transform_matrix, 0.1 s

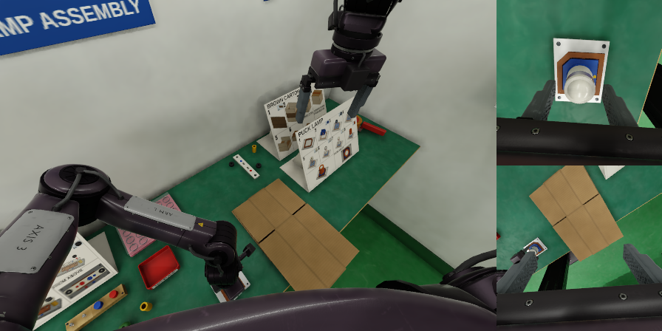R 445 -236 527, 0 0 -100, 0 -100 0, 110. L 236 31 73, 0 0 -100, -88 -47 0, 59. Base. Camera 131 -14 780, 62 -10 -78, -16 -99 0
right matrix: 1.000 0.000 -0.002 0.445 0.000 -1.000 0.001 -0.236 -0.002 -0.001 -1.000 0.527; gripper: 0.110
left matrix: 0.466 -0.885 0.001 0.236 -0.885 -0.466 0.001 0.031 -0.001 -0.001 -1.000 0.073; gripper: 0.059
base: 0.000 0.000 0.000

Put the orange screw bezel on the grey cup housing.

right matrix: 1.000 0.000 -0.002 0.446 0.000 -1.000 0.001 -0.236 -0.002 -0.001 -1.000 0.527
left matrix: 0.466 -0.885 -0.001 0.236 -0.885 -0.466 -0.001 0.030 0.000 0.001 -1.000 0.073; gripper: 0.067
